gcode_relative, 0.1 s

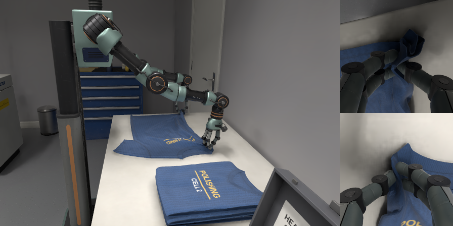R 578 -288 32, -14 0 -99, -94 -33 13, 0, tips 0 -8 146, 12 6 149, -12 12 146. L 576 285 32, -14 0 -99, 94 -32 -14, 0, tips 0 8 145, 12 -5 147, -12 -5 146. Base. Camera 128 -1332 559, 21 93 -31, 98 -22 2

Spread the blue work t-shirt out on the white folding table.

T2 G91 G1 X0.4 Y0.2 Z-0.4 A0.1 B0.1 C-0.1 S0.0
